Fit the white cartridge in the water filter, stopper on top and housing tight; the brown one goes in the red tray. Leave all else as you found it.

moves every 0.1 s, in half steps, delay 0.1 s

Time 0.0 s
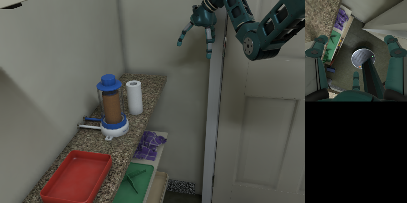C530 R543594523494599511596509475148t500416653i573542653m427542653e580572457

hold
B505500500
B518500500
B531500500
B536500500
B530500500
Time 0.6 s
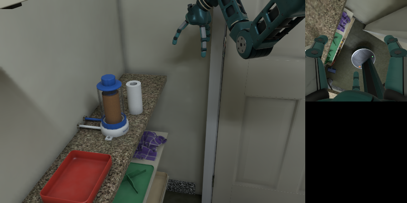C530 R534594528493599511596509475148t500416653i573542653m427542653e570572462

B516500500
hold
hold
hold
hold
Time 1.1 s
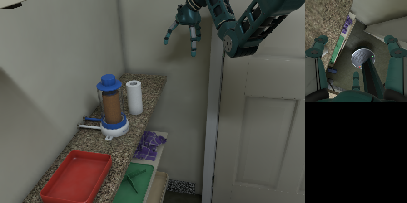C530 R531594529493599511596509475148t500416653i573542653m427542653e566572464

hold
hold
hold
hold
hold
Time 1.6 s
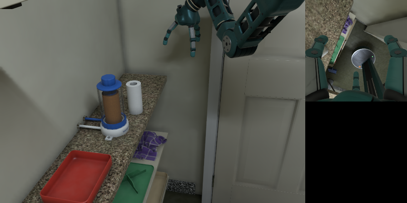C530 R530594530494599511596509475148t500416653i573542653m427542653e566572464

hold
hold
hold
hold
hold
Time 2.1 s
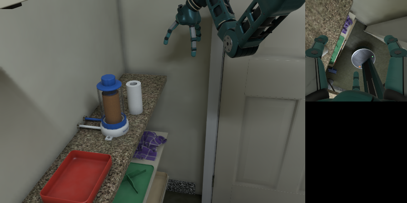C530 R530594530494599511596509475148t500416653i573542653m427542653e566572464

hold
hold
R475498478t500503500i498499500m502499500
R450496455498498498500t500508500i493496500m507496500
R432494436495496497500t500512500i490494500m510494500
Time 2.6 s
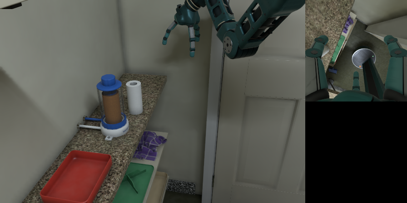C530 R525594525494599511597509476145t500419653i570540653m430540653e564573462

R422490428t500510500i490494500m510494500
R420490424498498498500t500508500i491495500m509495500
R422492424495498497500t500505500i492495500m508495500
R422492426495498497500t500505500i497498500m503498500
R420492426496496499500t500506500i497498500m503498500
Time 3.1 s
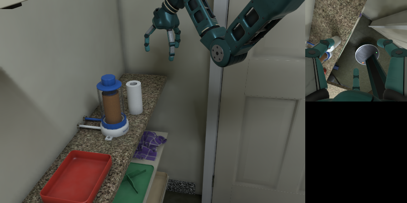C530 R504591505496600507597505478116t500432653i557533653m443533653e552575453

R420492426496496499500t500499500i495497500m505497500
R420490426496498499500t500508501i482490500m518490500
R420490424496498499500t500501500i499500500m501500500
R420492424498498498500t500506500i495497500m505497500
R422492426498498498500t500499499i508505499m492505499
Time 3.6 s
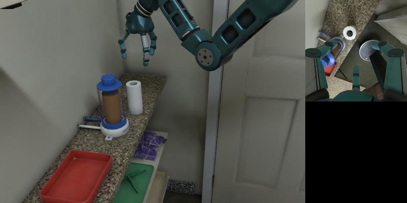C530 R482589484498600504598503480100t500438653i549528653m451528653e540573445

R422492428496496499500
R427492431496496499500
R430492434496498499500t500499500
R440494445498498498500
R455494456498498500500
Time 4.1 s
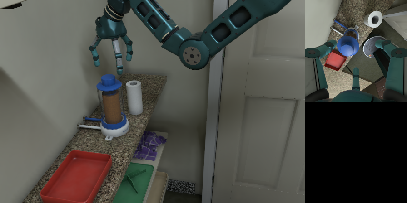C530 R462587466500600501598500482108t500437653i554531652m446531652e528568438

R475496474
hold
R500500502500500500500
hold
hold
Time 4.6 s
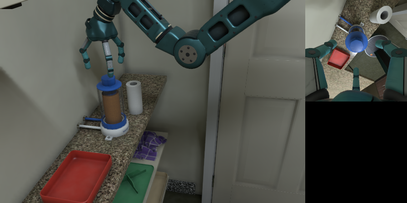C530 R459587462500600500599500483109t500437653i554531652m446531652e526566437

R501520504500504500500t500505500i497498500m503498500
R502544510500508500500t500507500i495497500m505497500
R502560508500510500500
R501562504t500506500i492495501m508495501
R500560502500504500500t500498499i498499500m502499500
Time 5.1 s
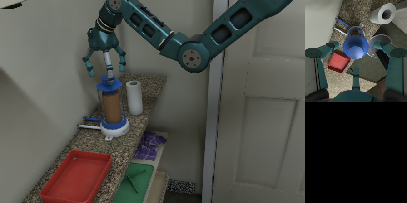C530 R459598464500600500597500477096t500444653i549528652m451528652e529570435

R500552500t500499500
R500542498500502500500t500504500i491495499m509495499
R500532500500502502500t500501500i501501500m499501500
R500518500
R500506500m494503500
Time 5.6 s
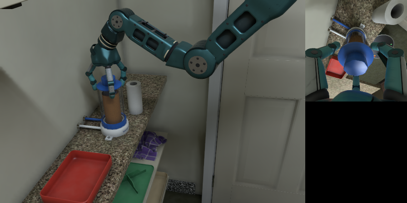C530 R459609464500600500597500475091t500445652i546526652m454527652e533573433

hold
Rm499501500
Rt500503500i497499500m503498500
Rt500509500i492496500m508495500
R500500500500498498500t500503500i497498500m503498500
Rt500512499i485491498m515491498
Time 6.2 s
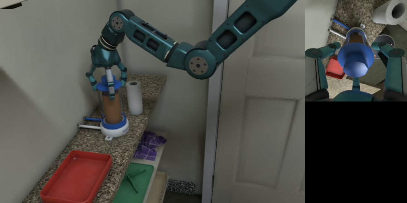C530 R459609464500600500597500475086t500449652i544526652m456526652e533573433

R500500502500496500500t500499500i497498500m503498500
Rt500501500i499499500m501499500
R500498500500496500500t500512499i486492498m515491498
R500500500500490500500t500524495i473484492m528483492
R500500500500482500500t500531492i465479486m536479486
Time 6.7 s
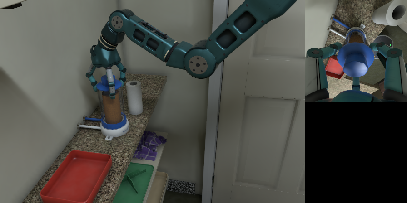C530 R459609464500600500598500480079t500451652i540523652m458524652e532573434

R500500500500466500500t500528493i467481488m534480488
R500500500500448500500t500526494i470482490m531482490
R502500502500422500500t500524495i472484491m529483491
R502500502500400500500t500522495i473484492m527484492
R502500502500390500500t500522495i475485492m526484492
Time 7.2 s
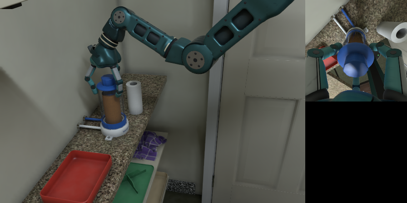C530 R459609464500600500592500538078t500451652i540523652m459524652e530569439

R502500502500390498500t500521496m525485493
R502500502500390498500i476486493m525485493
R502502502500392500500
R502502502500404500500t500520496m524485493
R502502502500418498500m524485493
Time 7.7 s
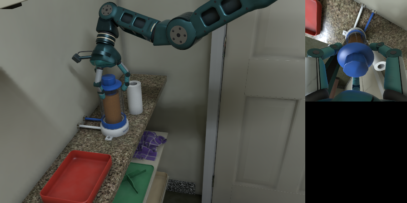C530 R459609464499600500518500598079t500451652i540523652m459524652e519552448

R502502502500430498500m524485493
R502502502500458500500
hold
hold
R504502501t500519496i477486494m523486494
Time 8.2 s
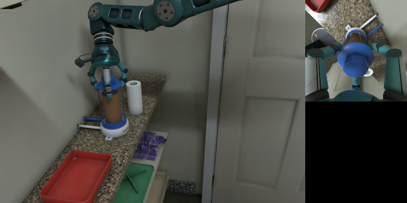C530 R459609464499600500485500599079t500451652i540523652m459524652e513540450

Rt500509499i489493498m511493498
R502502502502504498500t500499500i499500500m500500501
Ri501500500m499500500
R502502502500504500500t500499500i501501500m499501500
R502502502500510500500t500498500i501501500m498501500
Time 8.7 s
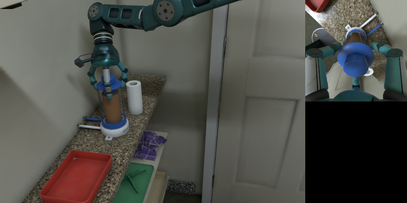C530 R459609464500600500486500599083t500449652i543525652m457525652e513541449

R502502502500516500500t500497500i502501500m497502500
R500500500500534500500t500497500i502501500
R500500500500556500500i502501500
R500500500500582500500t500499500i502501500
R500500500500600500500t500501500
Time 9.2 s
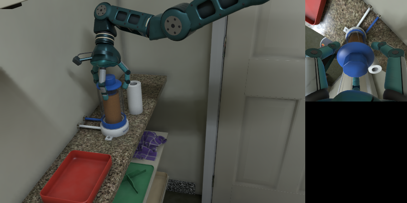C530 R459609464500600500530500596089t500446652i545526652m455526652e520554447

R502500500500608500500
R502500500500610500500
R500500498502610500500
R500500498502610500500
R500500498500608502500
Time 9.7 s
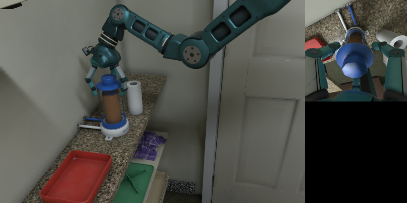C530 R459609464501600500594499533089t500447652i546526652m455526652e530568440

R500500498500600502500
R500498498500564502500
hold
hold
hold
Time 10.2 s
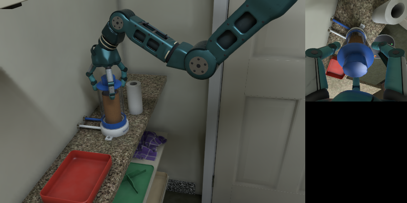C530 R459609464499600500597501475089t500447652i546526652m455526652e533573433

R498500500500496498500t500505500i496497500m504497500
R498500498500490498500
R500500498500464500500t500505500
R502502500500436500500t500504500i495497500m505497500
R500500502500412500500t500512498i484491497m515491497
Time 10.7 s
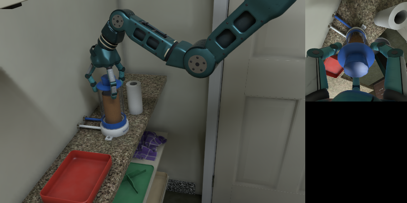C530 R459609464500600500600500501082t500451652i543525652m457525652e532572436

R500500502500398500500t500520496i475485493m525486493
R500500502500392500500t500519496i477487494m522487494
R500500502500390500500t500515498i481489496m518489496
R500500502500390498500t500512498i485491497m515491497
R500500502498392498500t500510499i487492498m512493498
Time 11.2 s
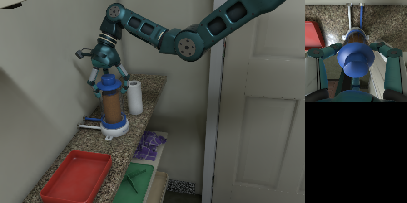C530 R459609464500600501552499585079t500452652i541524652m459524652e524560445

R500500502498406498500t500509499i489493498m510494498
R498502502500420500500t500508499i490494499m509494499
R500502500500432500500i491494499
R500500500500458500500i491494499
Ri490493499
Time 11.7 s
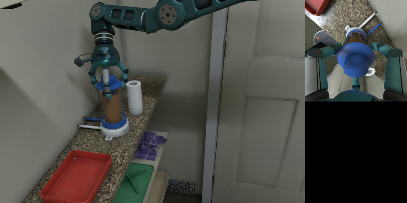C530 R459608464500600500488500599080t500451652i542524652m459524652e514543449

hold
hold
Rt500504499i495496499m505497499
R500502500500502500500t500499500i499500500m501500500
R500502500500506500500i501500500m499500500
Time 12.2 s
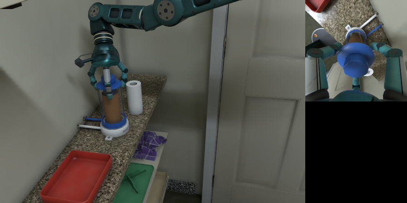C530 R459609464500600500486500599081t500450652i542524652m458524652e513541449

R500502500500514500500t500499500i501501500m499501500
R500502500500536500500t500498500i502501500m498501500
R500500500500560500500t500497500i503502500m497502500
R500500500500584500500t500497500
R502500500500600500500t500499500
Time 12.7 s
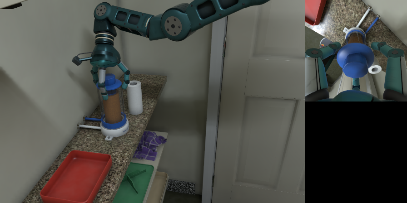C530 R458609464500600500530500595088t500447652i545526652m455526652e520555447

R502500500500608500500
R502500500500610500500
R502500498500608500500
R500500498500608500500
R500500498500610500500
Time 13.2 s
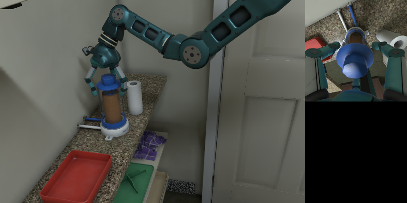C530 R459609464501600500597499524089t500447652i546526652m455526652e531570438

R500500498500602502500
R498498498500562502500
R500500498500522500500
hold
hold
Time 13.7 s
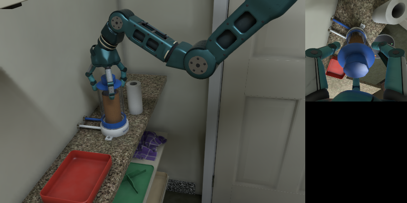C530 R459609464500600500597500475089t500447652i546526652m455526652e532573433

R500500500500496500500t500503500i498499500m503499500
R500500500500488500500t500505500i496497500m504497500
R500500500500464500500t500505500
R500500502500436500500t500501500i499499500m501499500
R500500502500414500500t500505499i492496499m508495499
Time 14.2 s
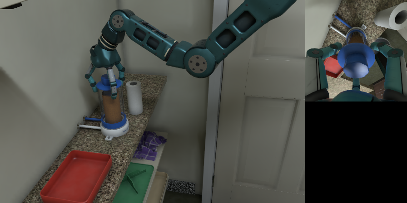C530 R459609464500600500600500502083t500451652i543525652m457525652e532572436

R500500502500398500500t500513498i483490497m518490497
R500500502500390500500t500519497i476486494m525486494
R500500502500390500500t500517497i479488495m522487495
R500500502500390500500t500514498i483490496m519489496
R500500502500392498500t500511498i486492497m516491497
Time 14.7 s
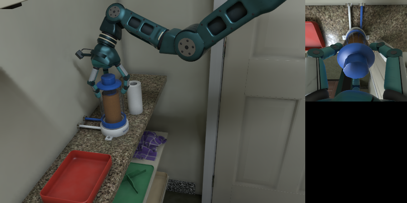C530 R459609464500600501552500585079t500452652i541524652m458524652e524560445

R500500502500406498500t500509499i488493498m514492498
R500500502500422498500t500508499i490494498m512493498
R500500502500432498500t500508499i491495498m511493498
R500500500500456500500t500508499
R500500500500484500500i491495499m510493499
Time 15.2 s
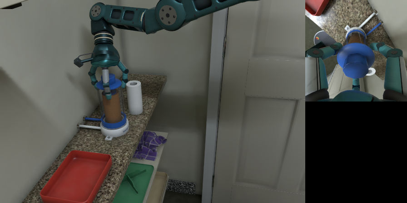C530 R459609464500600500487500599080t500452652i542524652m458524652e513541449

Ri490494499m511493499
hold
Rt500507499i492495499m509494499
Rt500502500i497498500m503498500
R500500502500502500500t500499500i501500500m499500500
R500500502500506500500t500499500i501501500m499501500
R500502502500512500500t500498500i502501500m498501500
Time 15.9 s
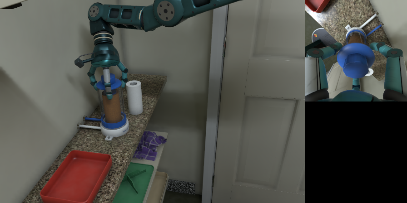C530 R459609464500600500487500599083t500450652i542524652m457525653e513541449

R500502500500532500500t500498500i502501500m498501500
R500500500500556500500t500497500i503502500m498501500
R500500500500582500500i502501500m498501500
R502500500500600500500t500499500
R502500500500608500500
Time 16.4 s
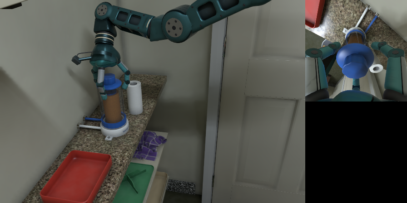C530 R458609464501600500537499593089t500447652i545526652m455526653e523558446

R502500500500610502500
R500500498500610502500
R500500498500608500500
R500498498500608500500
R500500498500604500500
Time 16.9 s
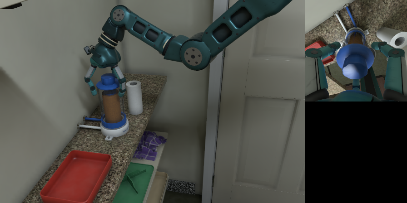C530 R459609464501600500599499516089t500447652i545526652m454526653e532572436

R500500498500568502500
R500500498
R500500500500504500500
hold
hold
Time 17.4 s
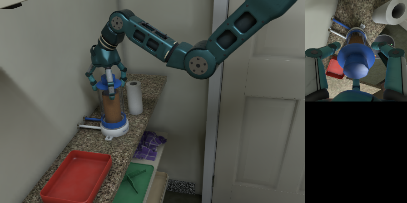C530 R459609464499600500597500475089t500447652i545526652m454526653e532573433

R500500500500496498500t500502500i498499500m502499500
R500500498500488498500t500505500i496497500m504498500
R500500500500464500500t500505500
R502500502500438500500t500501500i499500500m501500500
R502500502500414500500t500506499i492495499m508495499
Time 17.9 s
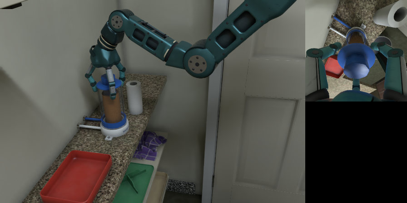C530 R459609464500600500600500494083t500450652i543525652m457525653e532572436

R500500500500398500500t500514498i483490497m518490497
R500500500500390500500t500521496i475485493m525485493
R500500500498390500500t500519496i478487494m522487494
R498500500498390500500t500516498i481489496m518489496
R498500500500394500500t500513498i485491497m514491497
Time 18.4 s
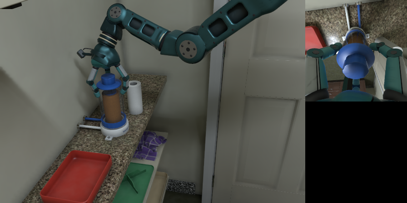C530 R459609464500600500561500579079t500451652i541524652m459524652e524560445

R500500500500408500500t500511499i487492498m512493498
R500500500500422500500t500509499i489493498m511493498
R500500500500432500500i490493498m509494498
R500500500500456500500t500509499i490494498
Ri490493498m510494498
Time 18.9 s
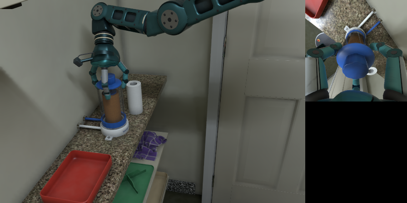C530 R459609464500600500488500599080t500451652i541524652m459524652e513541449

Rt500510499i489493498m510493498
R502500500500500500500
hold
Ri489492498m510493499
Rt500508499i491494499m508494499
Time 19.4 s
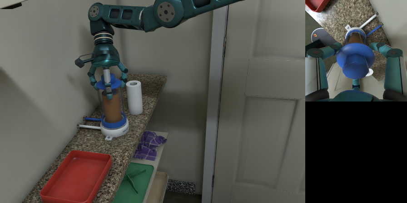C530 R459609464500600500485500599080t500451652i541524652m459524652e513541449

Rt500503500i497498500m503498500
R500500500500502498500t500499500i501500500m499500500
R500500500500506498500t500499500
R500500500500512500500t500498500i501501500m498501500
R500500500500534500500t500498500i502501500m498501500
R500500500500558500500t500497500i503502500m497502500
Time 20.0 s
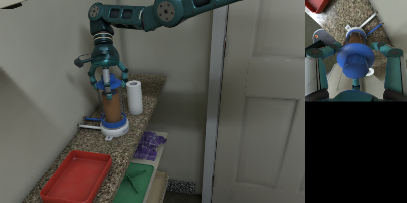C530 R459609464500600500493500600084t500449652i543525652m457525652e515545449

R500502500500582502500i502501500m498501500
R502500500500600502500t500499500i502501500m498501500
R502500500500606500500
R502500500500608500500
R500500498500610500500
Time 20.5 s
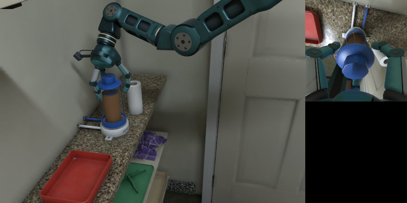C530 R459609464501600500571499570089t500446652i546526652m454526652e528565442

R500500498500610500500
R500500498500610500500
R500498498500604502500
R500498498500566502500
R500500498500524500500
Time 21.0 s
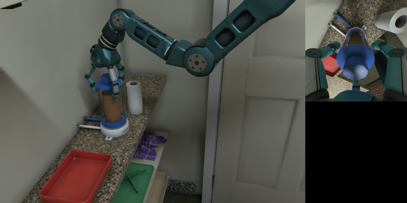C530 R459609464500600500599500486090t500446652i546526652m454526652e532573435

hold
hold
R500500500500496500500t500502500i498499500m502499500
R500500500500490500500t500505500i496497500m504497500
R502500500500464500500t500505500
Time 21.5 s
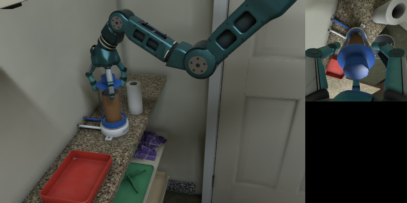C530 R459609464500600500597500476089t500447652i546526652m454526652e532573434

R502500500502436500500t500505500i496498500m504498500
R500500502500414500500t500505499i493496499m508496499
R500502502500398498500t500513498i483490497m517490497
R500500502500392500500t500520496i476486494m525486494
R500500502498390500500t500517497i479488495m522487495
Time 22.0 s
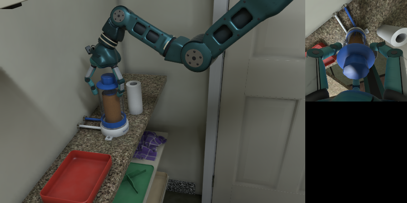C530 R459609464500600501588499548079t500451652i541524652m458524652e529567441

R500500502500390500500t500514498i483490496m518489496
R500500500500394500500t500512498i486492497m515491497
R500500500500408500500t500510499i489493498m512492498
R500502502500422498500t500509499i490494498m511493498
R500502502500432498500t500508499i491494498m510494498
